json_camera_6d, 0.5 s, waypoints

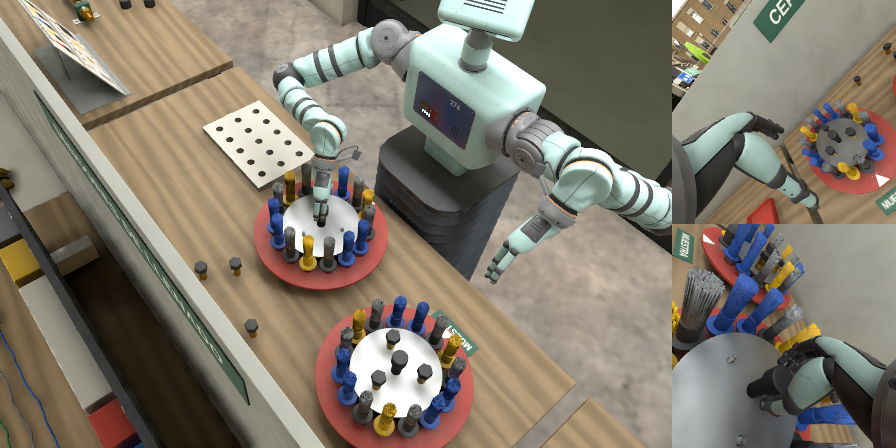R -36 -40 1452, -7 59 81, -19 78 -59, 46, tips 13 10 105, 21 69 105, 6 69 106. L 313 67 1003, -5 59 80, 78 -48 40, 81, tips 13 10 103, 18 -89 104, 3 -90 105. Base. Camera 1291, 4 -59 -80
{"right": {"position": [-0.036, -0.040, 1.452], "rotation": [0.979, 0.196, -0.062, -0.194, 0.784, -0.590], "gripper": 0.046, "thumb": [0.013, 0.010, 0.105], "index": [0.021, 0.069, 0.105], "middle": [0.006, 0.069, 0.106]}, "left": {"position": [0.313, 0.067, 1.003], "rotation": [-0.627, -0.643, 0.440, 0.778, -0.483, 0.402], "gripper": 0.081, "thumb": [0.013, 0.010, 0.103], "index": [0.018, -0.089, 0.104], "middle": [0.003, -0.090, 0.105]}, "base": [0.000, 0.000, 0.000]}

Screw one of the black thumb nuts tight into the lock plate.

{"right": {"position": [-0.035, -0.063, 1.421], "rotation": [0.979, 0.196, -0.062, -0.194, 0.784, -0.590], "gripper": 0.046, "thumb": [0.013, 0.010, 0.105], "index": [0.021, 0.069, 0.105], "middle": [0.005, 0.070, 0.106]}, "left": {"position": [0.313, 0.067, 1.003], "rotation": [-0.627, -0.643, 0.440, 0.778, -0.482, 0.403], "gripper": 0.081, "thumb": [0.013, 0.010, 0.103], "index": [0.018, -0.089, 0.104], "middle": [0.003, -0.090, 0.105]}, "base": [0.000, 0.000, 0.000]}
